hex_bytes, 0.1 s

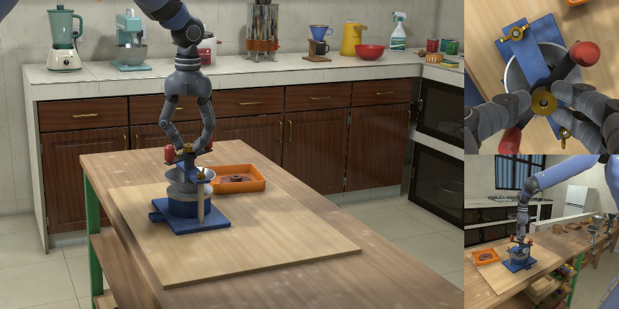R -98 413 1386, 0 100 1, 99 0 -10, 21, tips 0 -23 177, 15 19 178, -15 23 179. Base. Camera 616, 1 30 95, 100 -2 0

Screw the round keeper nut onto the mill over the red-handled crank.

80580680480C800A6BF7C8008497E88007C97EF8007C17EB800800800
